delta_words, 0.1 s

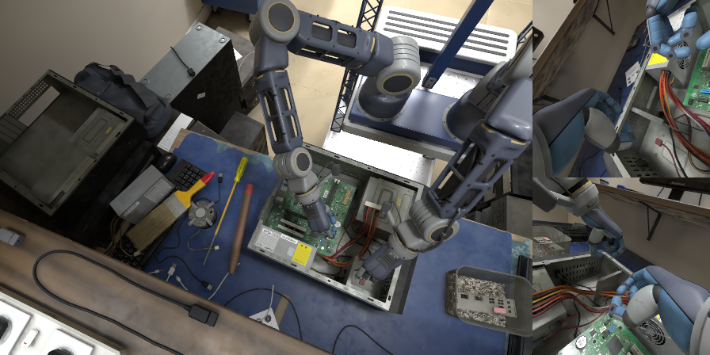R 126 805 168, 54 83 -11, -3 -11 -99, 0, tips 15 30 91, 16 48 92, 5 36 62, -8 34 55. L 199 804 62, -7 99 -11, 76 12 64, 12, tips 15 -22 90, 15 -57 91, 5 -37 62, -8 -34 55. Camera 959, -6 93 36, 100 7 0

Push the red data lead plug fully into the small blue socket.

R left 3 up 8 near 5 cw 6 tipright 7t500500500i500500500m500500501r500500500 L right 7 down 1 near 5 tipaway 2 ccw 8 tipright 1 open 1t500500500i500500500m500500499r500500499
